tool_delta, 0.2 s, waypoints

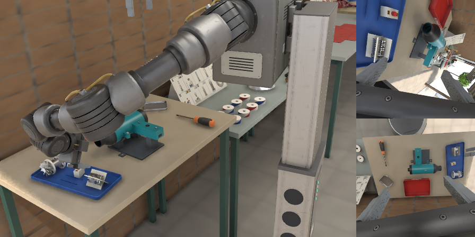R -139 263 1389, 0 100 0, -44 0 -90, 110. L -310 636 1116, 31 56 77, 20 -83 53, 110. Base. Camera 791, -2 44 90, 100 4 0

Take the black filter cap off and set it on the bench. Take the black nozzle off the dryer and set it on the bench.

R500500500 L516515535500495540500 B500500500
